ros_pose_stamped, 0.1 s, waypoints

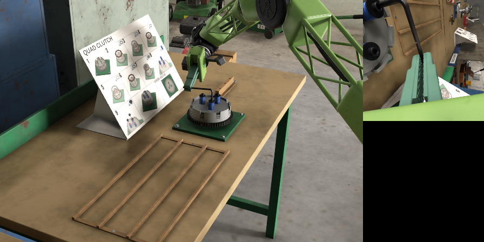R 941 79 126, -60 69 -42, -30 30 91, 4. Base. Camera -248 809 765, 76 -45 -47, -51 -86 1
pose: {position: {x: 0.9410, y: 0.0790, z: 0.1258}, orientation: {x: 0.306, y: -0.784, z: -0.509, w: 0.182}}
gripper: {position: 0.0039}
base: {forward: 0.0000, left: 0.0000, turn_left: 0.000}

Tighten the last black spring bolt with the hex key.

pose: {position: {x: 0.9410, y: 0.0790, z: 0.1318}, orientation: {x: 0.309, y: -0.783, z: -0.509, w: 0.177}}
gripper: {position: 0.0000}
base: {forward: 0.0000, left: -0.0001, turn_left: 0.000}
